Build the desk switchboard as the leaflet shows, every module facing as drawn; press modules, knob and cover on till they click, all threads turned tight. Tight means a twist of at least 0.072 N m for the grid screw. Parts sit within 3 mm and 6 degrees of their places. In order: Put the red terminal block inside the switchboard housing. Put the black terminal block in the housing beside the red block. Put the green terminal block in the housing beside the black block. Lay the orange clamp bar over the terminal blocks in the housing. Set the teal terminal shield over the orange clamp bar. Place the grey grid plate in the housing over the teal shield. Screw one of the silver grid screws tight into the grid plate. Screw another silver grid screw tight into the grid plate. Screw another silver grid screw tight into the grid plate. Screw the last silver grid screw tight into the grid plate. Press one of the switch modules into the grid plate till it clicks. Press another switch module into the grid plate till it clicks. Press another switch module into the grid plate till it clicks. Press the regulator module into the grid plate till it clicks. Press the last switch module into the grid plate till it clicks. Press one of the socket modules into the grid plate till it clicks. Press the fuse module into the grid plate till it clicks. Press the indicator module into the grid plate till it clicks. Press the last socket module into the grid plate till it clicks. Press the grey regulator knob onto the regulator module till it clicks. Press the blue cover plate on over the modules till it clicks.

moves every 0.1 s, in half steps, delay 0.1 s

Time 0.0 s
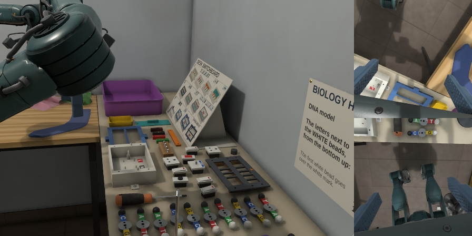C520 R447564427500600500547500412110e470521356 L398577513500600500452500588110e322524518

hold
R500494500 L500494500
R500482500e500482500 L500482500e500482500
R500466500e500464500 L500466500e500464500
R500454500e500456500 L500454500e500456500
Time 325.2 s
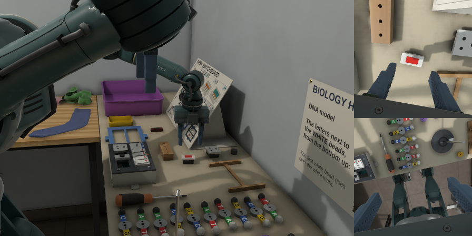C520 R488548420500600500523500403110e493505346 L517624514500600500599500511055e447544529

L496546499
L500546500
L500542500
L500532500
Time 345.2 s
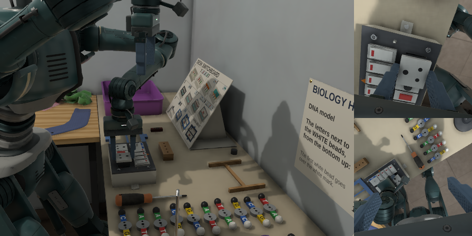C520 R485548455500600500489500401110e465504383 L465624484499600500404499474045e492547551

L500516500
L500512500
hold
hold
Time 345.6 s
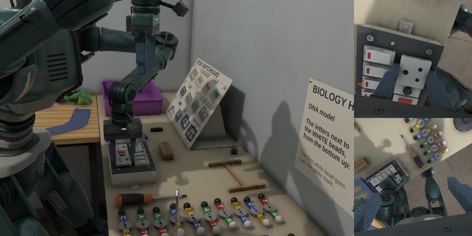C520 R485548455500600500489500401110e465504383 L465627484499600500404499474045e492548550

hold
L500500500500500500510
L500500500500500500507
hold
hold
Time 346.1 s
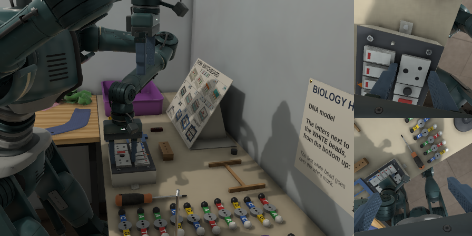C520 R485548455500600500489500401110e465504383 L465627484499600500404499474052e492548550

L500494500
L500486500
L500486500
hold
hold
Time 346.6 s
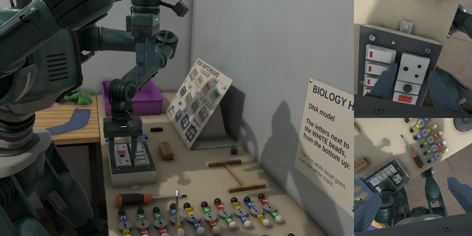C520 R485548455500600500489500401110e465504383 L465625484499600500404499474052e492546550

hold
L500500500500500500460
L500500500500500500460
L500500500500500500460
L500500500500500500460
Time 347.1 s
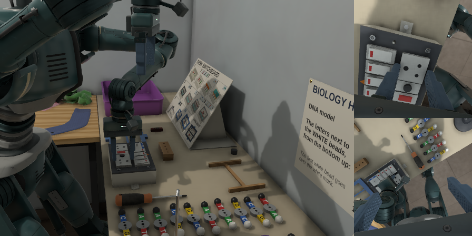C520 R485548455500600500489500401110e465504383 L465625484499600500404499474038e492546550

L500500500500500500467
hold
hold
hold
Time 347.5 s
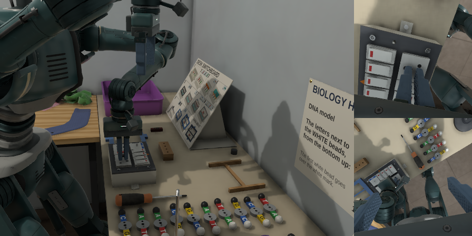C520 R485548455500600500489500401110e465504383 L465625484499600500404499474002e492546550

hold
hold
L500502500
L500508500
L500514500
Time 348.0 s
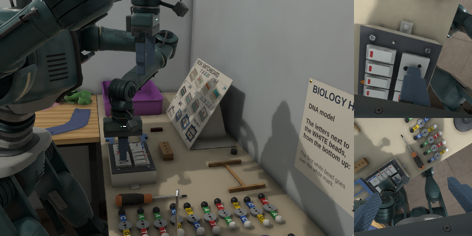C520 R485548455500600500489500401110e465504383 L465625484499600500404499474000e492546550

L500514500
L500512500
L500514500
L499520498
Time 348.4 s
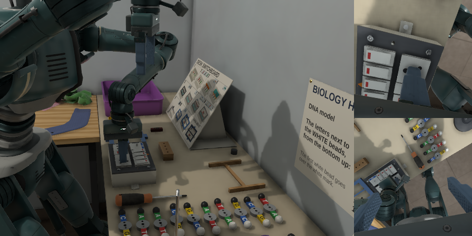C520 R485548455500600500489500401110e465504383 L465627484499600500403499474000e492548550

L499526498
L500528500
hold
hold
L500502500501500502534
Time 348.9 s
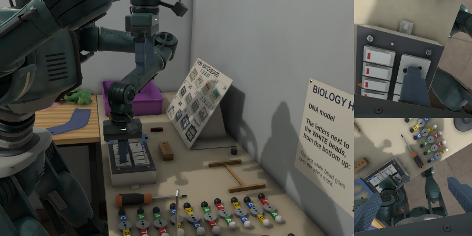C520 R485548455500600500489500401110e465504383 L465627484500600500403500474000e492548550

L504474501500498500500
L528446511498480494500
L556438521497460488500e491450546
L582456532495440483500
